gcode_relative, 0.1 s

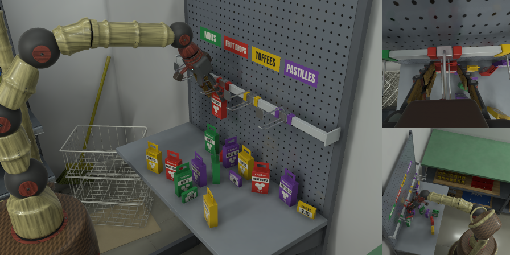R 631 321 294, 41 29 -87, 58 -81 0, 57. Base. Camera 604 -994 924, -4 86 -51, 100 3 -4

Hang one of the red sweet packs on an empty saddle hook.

G91 G1 X-0.3 Y0.0 Z0.1 A-0.1 B0.1 C0.0 S69.0
